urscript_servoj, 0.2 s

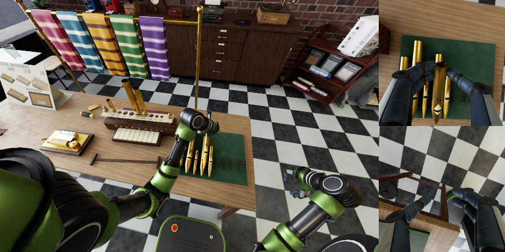R joints 40 -6 129 35 -98 125, 392 -407 71, 5 -8 -100, -90 -43 -1, 39, tips 0 -29 145, 12 28 146, -12 27 146. L joints -20 14 117 29 -92 115, 562 6 150, 42 0 -91, 3 -100 2, 17, tips 0 16 144, 12 -18 146, -12 -18 146. Torso joints 551. Base. Head 11 52. Camera 107 14 770, 61 12 -79, 20 -98 0
servoj([0.7020, -0.0980, 2.2517, 0.6086, -1.7046, 2.1885]) # right
rq_move(175) # right
set_thumb([0.000, -0.029, 0.145]) # right
set_index([0.012, 0.028, 0.146]) # right
set_middle([-0.012, 0.027, 0.146]) # right
servoj([-0.3570, 0.2388, 2.0418, 0.5061, -1.6001, 1.9987]) # left
rq_move(220) # left
set_thumb([0.000, 0.016, 0.144]) # left
set_index([0.012, -0.018, 0.146]) # left
set_middle([-0.012, -0.018, 0.146]) # left
set_torso([0.551])
set_base([0.000, 0.000, 0.0000])
set_head([0.2005, 0.9023])

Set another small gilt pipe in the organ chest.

servoj([0.7011, -0.0982, 2.2520, 0.6075, -1.7041, 2.1885]) # right
rq_move(176) # right
set_index([0.012, 0.027, 0.146]) # right
servoj([-0.2236, 0.1691, 2.2031, 0.5573, -1.6386, 1.8717]) # left
rq_move(250) # left
set_thumb([0.000, -0.009, 0.130]) # left
set_index([0.012, 0.004, 0.136]) # left
set_middle([-0.012, 0.006, 0.136]) # left
set_base([0.000, 0.000, -0.0003])
